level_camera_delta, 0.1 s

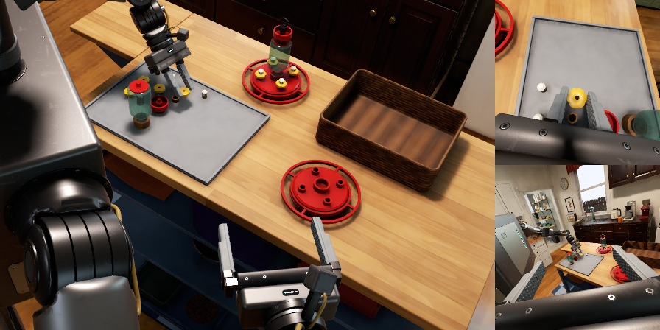R 75 608 434, -15 7 99, 99 1 15, 110. L -94 1038 1195, 47 77 -44, -68 0 -73, 30. Camera 1985, 5 74 67, 100 -7 0

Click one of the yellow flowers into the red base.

R501500500500500500500 L554482462500495500471
